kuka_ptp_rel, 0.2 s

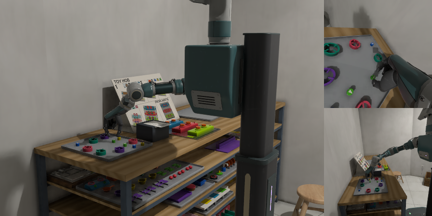R joints 65 39 -78 90 54 -53 28, 617 -77 45, -1 -1 -100, 89 46 -1, 14, tips 15 26 124, 15 67 125, 6 44 75, -10 40 66, -22 39 60. Torso joints 688. Base. Camera -500 1061 484, 58 -79 -20, -80 -59 0

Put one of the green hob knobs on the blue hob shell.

PTP_REL {A1 -0.86, A2 -0.41, A3 -0.17, A4 -1.38, A5 -0.35, A6 1.23, A7 -0.61}
GRIP(14.1)
